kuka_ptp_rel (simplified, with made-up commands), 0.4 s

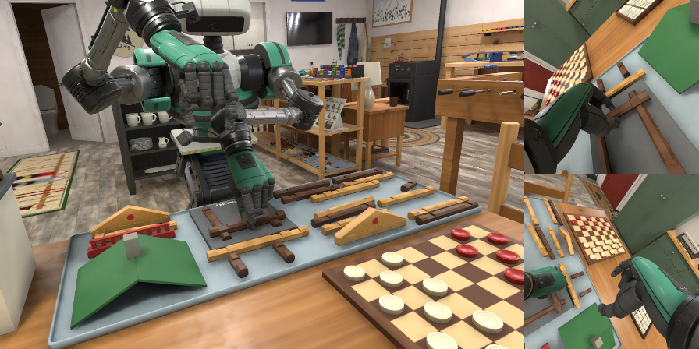R joints 102 33 -55 62 78 -82 -10, 697 -194 256, 0 0 -100, 82 57 0, 42, tips 15 8 125, 15 86 126, 6 44 74, -10 40 66, -22 39 59. L joints 81 -4 -71 66 26 -82 64, 626 -118 34, 1 1 -100, -100 -2 -1, 6, tips 15 -32 124, 16 -61 126, 7 -45 63, -10 -43 55, -22 -42 51. Torso joints 153. Base. Camera 1216 -326 340, -88 36 -32, 40 91 -6

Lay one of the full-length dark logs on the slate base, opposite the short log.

R: PTP_REL {A1 0.06, A2 0.01, A3 0.01, A4 0.02, A5 0.00, A6 -0.04, A7 0.02}
R: GRIP(41.9)
L: PTP_REL {A1 0.45, A2 0.11, A3 -0.56, A4 -0.05, A5 0.59, A6 0.18, A7 0.32}
L: GRIP(3.5)
L: SET_thumb({thumb_x -0.8, thumb_y 8.0, thumb_z 1.7})
L: SET_index({index_x -1.4, index_y -7.1, index_z 1.9})
